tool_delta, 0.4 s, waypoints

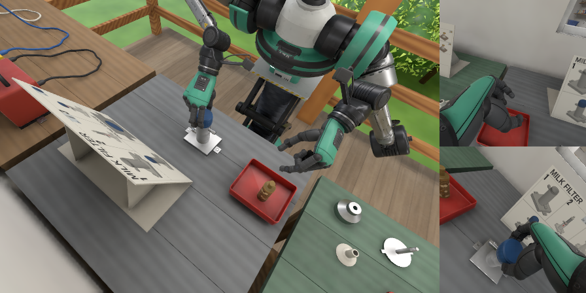R -3 502 433, 3 100 0, -42 1 -91, 47, tips 15 15 124, 24 77 125, 6 78 125, -10 43 56, -22 42 51. L 194 416 249, -69 72 6, 9 0 100, 25, tips 15 -19 124, 15 -74 125, 6 -44 74, -10 -40 66, -22 -39 60. Base. Camera 1480, 8 83 54, 100 -9 0

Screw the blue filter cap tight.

R501499502500499591484t503525495i498486498m500485497r500500500l501499500 L500500499500500500499t500501500i500500500m500500500r500500500l500500500 B500500500
